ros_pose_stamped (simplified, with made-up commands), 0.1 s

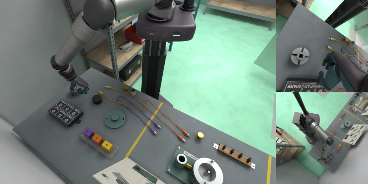R 320 -427 62, 41 -21 -89, -58 70 -43, 10, tips 17 29 106, 18 65 108, 6 43 74, -10 40 66, -22 39 60. Base. Camera 834 -36 752, -64 -6 -77, -9 100 0
pose: {position: {x: 0.3204, y: -0.4267, z: 0.0624}, orientation: {x: -0.348, y: 0.907, z: -0.176, w: 0.158}}
gripper: {position: 0.0098}
thumb: {thumb_x: 0.0171, thumb_y: 0.0292, thumb_z: 0.1065}
index: {index_x: 0.0176, index_y: 0.0647, index_z: 0.1079}
middle: {middle_x: 0.0063, middle_y: 0.0434, middle_z: 0.0744}
ring: {ring_x: -0.0096, ring_y: 0.0401, ring_z: 0.0660}
little: {little_x: -0.0215, little_y: 0.0394, little_z: 0.0595}
base: {forward: 0.0000, left: 0.0000, turn_left: 0.000}

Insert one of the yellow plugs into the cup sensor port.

pose: {position: {x: 0.2696, y: -0.3947, z: 0.0538}, orientation: {x: -0.305, y: 0.943, z: -0.061, w: 0.121}}
thumb: {thumb_x: 0.0171, thumb_y: 0.0292, thumb_z: 0.1068}
index: {index_x: 0.0176, index_y: 0.0649, index_z: 0.1081}
middle: {middle_x: 0.0063, middle_y: 0.0434, middle_z: 0.0748}
ring: {ring_x: -0.0102, ring_y: 0.0401, ring_z: 0.0658}
little: {little_x: -0.0214, little_y: 0.0394, little_z: 0.0595}
base: {forward: 0.0001, left: -0.0001, turn_left: 0.000}
